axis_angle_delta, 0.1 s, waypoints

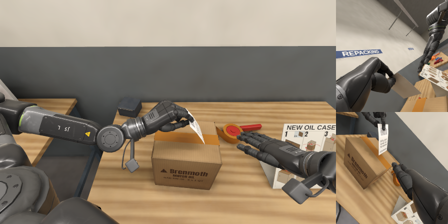R 362 -85 1072, 4 4 -100, 73 69 6, 29, tips 55 104 74, 26 143 97, 4 154 102, -18 145 98, -39 120 89. L 375 137 1141, 66 -56 -50, -38 32 -87, 0, tips 15 -46 121, 17 -53 124, 6 -45 63, -10 -43 56, -22 -41 51. Base. Head 29 43. Camera 63 40 1484, 64 35 -69, 48 -88 0

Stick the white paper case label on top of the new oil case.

right position: 0.0 0.1 0.0; gripper: 3.0; index: 0.0 -0.1 0.1; middle: 0.0 -0.1 0.1; ring: 0.0 0.0 0.0; little: 0.0 0.2 -0.3
left position: -0.5 -1.3 -0.9; rotation: -0.08 -0.17 -0.98 2.0; thumb: 0.9 -2.8 -1.7; index: 1.0 4.0 -2.9; middle: 0.0 0.0 0.0; ring: 0.0 0.0 0.1; little: 0.0 0.0 0.0
base: 0.0 0.1 0.0
head: -0.1 0.0
